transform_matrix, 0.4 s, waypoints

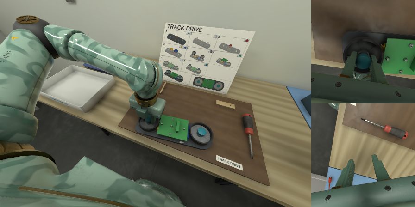R 410 -350 189, 0 0 -100, 85 53 0, 39. L 365 131 59, -1 0 -100, -5 -100 0, 29. Base. Camera 176 27 425, 59 23 -78, 36 -93 0
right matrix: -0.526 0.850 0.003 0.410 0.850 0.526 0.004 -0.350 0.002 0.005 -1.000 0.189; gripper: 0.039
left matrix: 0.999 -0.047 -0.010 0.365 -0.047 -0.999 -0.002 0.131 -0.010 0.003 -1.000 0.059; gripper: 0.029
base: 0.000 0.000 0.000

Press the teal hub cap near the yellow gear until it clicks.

left matrix: 0.999 -0.046 -0.010 0.366 -0.046 -0.999 -0.002 0.130 -0.010 0.002 -1.000 0.065; gripper: 0.000
